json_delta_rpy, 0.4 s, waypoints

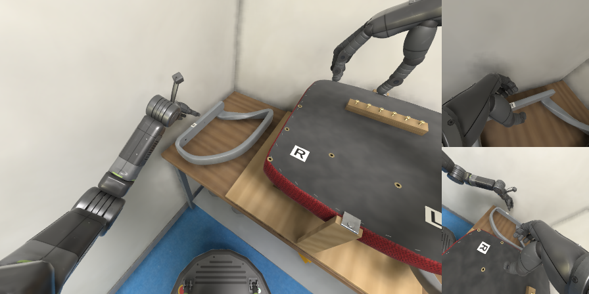R 393 -259 452, 0 1 -100, 59 80 1, 61, tips 15 9 124, 21 84 125, 4 84 125, -13 85 122, -28 87 109. L 643 117 171, 46 -58 -67, -66 -73 18, 52, tips 15 -14 124, 21 -80 125, 4 -81 125, -13 -81 121, -28 -83 109. Base. Head 0 48. Camera 96 -1 622, 63 0 -78, 0 -100 0

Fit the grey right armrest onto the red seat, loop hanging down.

{"right": {"position": {"x": -0.1, "y": -0.2, "z": -0.3}, "rotation": {"roll": -0.1, "pitch": 0.0, "yaw": 0.0}, "grip": 0.64, "thumb": {"thumb_x": 0.0, "thumb_y": 0.1, "thumb_z": 0.0}, "index": {"index_x": 0.0, "index_y": -0.7, "index_z": 0.0}, "middle": {"middle_x": 0.0, "middle_y": -0.5, "middle_z": 0.0}, "ring": {"ring_x": 0.0, "ring_y": -0.8, "ring_z": 0.2}, "little": {"little_x": -0.1, "little_y": 0.1, "little_z": 0.0}}, "left": {"position": {"x": 2.3, "y": 3.6, "z": -31.3}, "rotation": {"roll": 0.0, "pitch": 0.0, "yaw": 0.1}, "grip": 0.55, "thumb": {"thumb_x": 0.1, "thumb_y": 0.3, "thumb_z": 0.0}, "index": {"index_x": 0.0, "index_y": -0.2, "index_z": 0.0}, "middle": {"middle_x": 0.0, "middle_y": 0.2, "middle_z": 0.0}, "ring": {"ring_x": 0.0, "ring_y": -0.2, "ring_z": 0.0}, "little": {"little_x": -0.1, "little_y": 0.0, "little_z": 0.0}}, "base": {"forward": 0.0, "left": 0.2, "turn_left": 0.0}}
